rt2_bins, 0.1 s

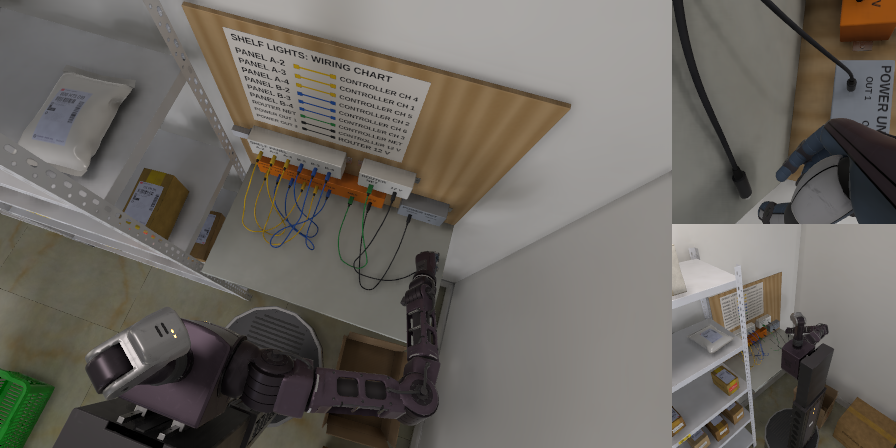R 506 -482 892, 41 -57 -71, 81 58 0, 12, tips 13 22 104, 13 57 105, 6 36 63, -8 34 56, -18 33 50. Base. Camera 169 -266 1977, 31 10 -94, 33 -95 1

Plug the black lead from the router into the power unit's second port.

0 128 129 125 130 124 131 218 128 128 128 128 128 128 128 128 128 128 128 128 128 128 128 128 128 128
